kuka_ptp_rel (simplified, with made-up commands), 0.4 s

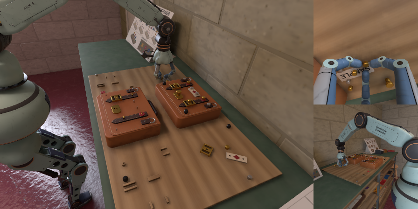R joints 24 51 67 4 55 -44, 562 -257 21, -1 0 -100, 95 31 -1, 22, tips 0 -19 132, 16 9 133, -16 9 133. Torso joints 279. Base. Camera 2 -853 503, 52 58 -63, 76 -65 3

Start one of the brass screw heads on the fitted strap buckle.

PTP_REL {A1 -0.06, A2 0.89, A3 -0.08, A4 0.03, A5 -0.81, A6 0.00}
GRIP(22.6)
